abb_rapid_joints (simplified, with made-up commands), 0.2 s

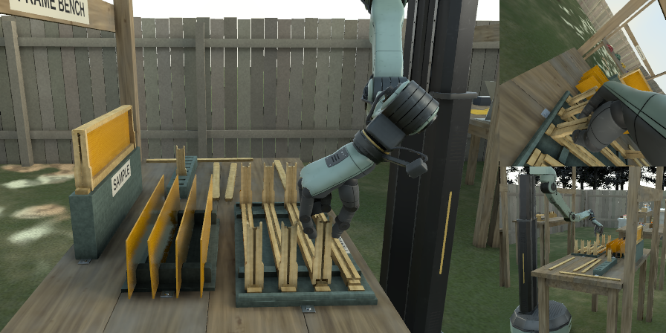R joints -61 42 58 -40 -101 64, 502 490 127, -7 -24 -97, 96 -27 0, 12, tips 20 33 148, 21 74 150, 8 54 76, -13 51 67. Torso joints 704. Base. Camera 851 1151 440, -29 -92 -26, -95 30 0
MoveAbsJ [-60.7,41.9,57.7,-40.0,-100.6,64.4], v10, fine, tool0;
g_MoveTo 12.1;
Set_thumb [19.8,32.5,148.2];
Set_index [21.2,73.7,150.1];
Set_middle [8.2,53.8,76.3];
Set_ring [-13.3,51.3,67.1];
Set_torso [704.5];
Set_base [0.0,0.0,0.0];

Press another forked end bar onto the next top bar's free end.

MoveAbsJ [-60.7,41.7,57.1,-39.9,-99.9,65.0], v30, fine, tool0;
g_MoveTo 0.0;
Set_thumb [21.2,49.8,143.6];
Set_index [24.0,55.6,144.2];
Set_middle [8.2,53.8,76.1];
Set_ring [-13.3,50.5,67.6];
